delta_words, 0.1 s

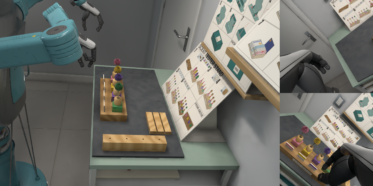R -150 511 1020, 4 100 0, 99 -4 11, 4, tips 15 33 125, 16 61 126, 6 43 74. L -186 502 1422, -1 100 0, -96 -1 -29, 50, tips 15 -14 124, 24 -79 125, 6 -79 125. Base. Camera 715, 7 52 85, 99 -13 0

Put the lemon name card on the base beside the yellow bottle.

R left 6 up 7 near 13 ccw 1 tipleft 2 close 1t500501500i500500500m500500500 L right 0 close 1t500500500i500500500m500501500
